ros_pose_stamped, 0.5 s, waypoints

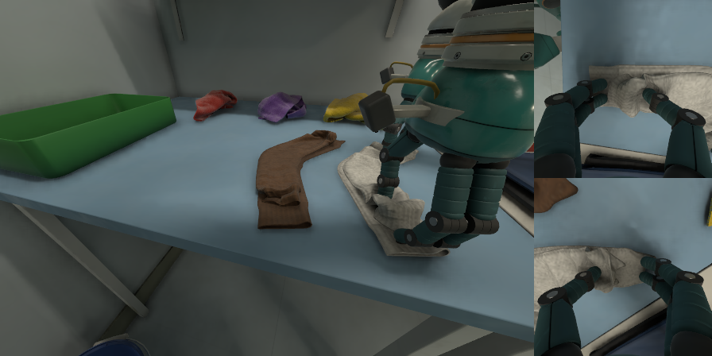R 409 -401 20, 0 0 -100, 21 -98 0, 52, tips 0 -39 145, 12 32 147, -12 30 147. L 267 -230 20, 0 -1 -100, 92 -38 1, 47, tips 0 36 145, 12 -29 146, -12 -29 146. Base. Head -20 35. Camera 182 -30 175, 77 -28 -58, -34 -94 0
right_pose: {position: {x: 0.4085, y: -0.4008, z: 0.0199}, orientation: {x: 0.994, y: 0.108, z: 0.002, w: 0.002}}
right_gripper: {position: 0.0525}
right_thumb: {thumb_x: 0.0000, thumb_y: -0.0387, thumb_z: 0.1450}
right_index: {index_x: 0.0115, index_y: 0.0316, index_z: 0.1466}
right_middle: {middle_x: -0.0115, middle_y: 0.0302, middle_z: 0.1467}
left_pose: {position: {x: 0.2675, y: -0.2305, z: 0.0202}, orientation: {x: 0.832, y: 0.555, z: 0.000, w: 0.004}}
left_gripper: {position: 0.0475}
left_thumb: {thumb_x: 0.0000, thumb_y: 0.0356, thumb_z: 0.1451}
left_index: {index_x: 0.0115, index_y: -0.0289, index_z: 0.1465}
left_middle: {middle_x: -0.0115, middle_y: -0.0291, middle_z: 0.1464}
base: {forward: 0.0000, left: 0.0000, turn_left: 0.000}
head: {pan: -0.349, tilt: 0.619}

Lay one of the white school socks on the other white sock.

right_pose: {position: {x: 0.4103, y: -0.4103, z: 0.0194}, orientation: {x: 0.994, y: 0.108, z: 0.002, w: 0.003}}
right_gripper: {position: 0.0455}
right_thumb: {thumb_x: 0.0000, thumb_y: -0.0308, thumb_z: 0.1456}
right_index: {index_x: 0.0115, index_y: 0.0306, index_z: 0.1465}
right_middle: {middle_x: -0.0115, middle_y: 0.0308, middle_z: 0.1463}
left_pose: {position: {x: 0.2592, y: -0.2274, z: 0.0205}, orientation: {x: 0.832, y: 0.555, z: -0.001, w: 0.004}}
left_gripper: {position: 0.0310}
left_thumb: {thumb_x: 0.0000, thumb_y: 0.0268, thumb_z: 0.1441}
left_index: {index_x: 0.0115, index_y: -0.0215, index_z: 0.1457}
left_middle: {middle_x: -0.0115, middle_y: -0.0214, middle_z: 0.1459}
base: {forward: 0.0002, left: 0.0000, turn_left: 0.000}
